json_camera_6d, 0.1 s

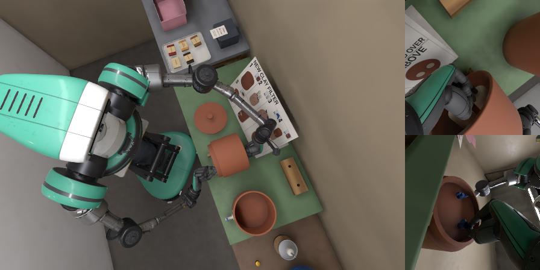R 57 169 1052, 85 -36 -38, -42 -90 -10, 0, tips 15 39 124, 16 53 126, 6 45 63, -10 43 56, -22 42 51. L 199 108 1059, -73 54 42, -60 -20 -78, 0, tips 21 -44 80, 17 -51 125, 6 -43 74, -10 -40 66, -22 -39 60. Base. Camera 1191, -9 -23 -97
{"right": {"position": [0.057, 0.169, 1.052], "rotation": [0.307, -0.245, 0.920, -0.424, -0.900, -0.098], "gripper": 0.000, "thumb": [0.015, 0.039, 0.124], "index": [0.016, 0.053, 0.126], "middle": [0.006, 0.045, 0.063], "ring": [-0.010, 0.043, 0.056], "little": [-0.022, 0.042, 0.051]}, "left": {"position": [0.199, 0.108, 1.059], "rotation": [0.341, 0.816, -0.468, -0.598, -0.196, -0.777], "gripper": 0.000, "thumb": [0.021, -0.044, 0.080], "index": [0.017, -0.051, 0.125], "middle": [0.006, -0.043, 0.074], "ring": [-0.010, -0.040, 0.066], "little": [-0.022, -0.039, 0.060]}, "base": [0.000, 0.000, 0.000]}

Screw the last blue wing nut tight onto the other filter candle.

{"right": {"position": [0.059, 0.167, 1.052], "rotation": [0.315, -0.240, 0.918, -0.407, -0.908, -0.098], "gripper": 0.000, "thumb": [0.016, 0.049, 0.121], "index": [0.018, 0.042, 0.122], "middle": [0.006, 0.045, 0.063], "ring": [-0.011, 0.043, 0.056], "little": [-0.022, 0.042, 0.051]}, "left": {"position": [0.198, 0.109, 1.059], "rotation": [0.340, 0.816, -0.468, -0.598, -0.197, -0.777], "gripper": 0.000, "thumb": [0.021, -0.045, 0.080], "index": [0.016, -0.055, 0.126], "middle": [0.006, -0.043, 0.075], "ring": [-0.010, -0.040, 0.066], "little": [-0.022, -0.038, 0.060]}, "base": [0.000, 0.000, 0.000]}
